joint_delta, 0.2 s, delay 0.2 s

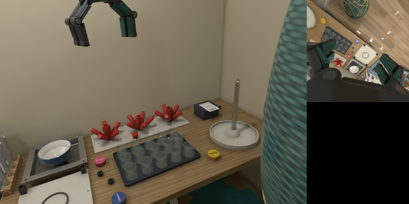R joints 151 4 60 107 -30 -64 71, 503 189 617, 0 0 -100, 0 100 0, 112. Torso joints 818. Camera 72 430 673, 70 -58 -42, -67 -74 -9

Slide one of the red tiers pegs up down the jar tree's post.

R478486486510469497456449 T499
